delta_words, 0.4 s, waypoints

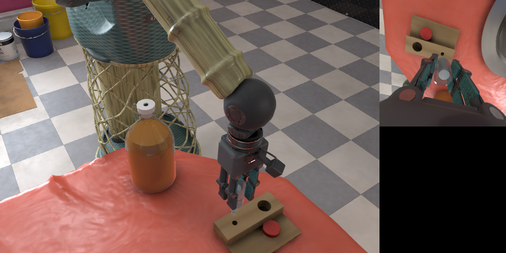R 98 579 459, -1 100 0, -85 -1 -52, 32. Base. Camera 723, 0 65 76, 100 0 0

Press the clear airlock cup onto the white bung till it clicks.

R left 83 up 124 away 66 tipaway 1 close 11 B500500500
